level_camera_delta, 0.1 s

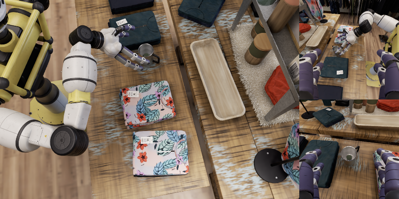R -101 1169 772, 69 68 27, 35 1 -94, 202, tips 29 -117 235, 29 117 235, -29 116 235, -29 -117 235. L -298 882 1042, 22 62 -75, -96 -1 -29, 202, tips 29 117 235, 29 -117 234, -29 -117 234, -29 117 234. Camera 1287, -2 93 37, 100 2 0

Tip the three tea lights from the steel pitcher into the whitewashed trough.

R517529511500503496500t500500500i500500500m500500500r500500500 L500500500499500500500
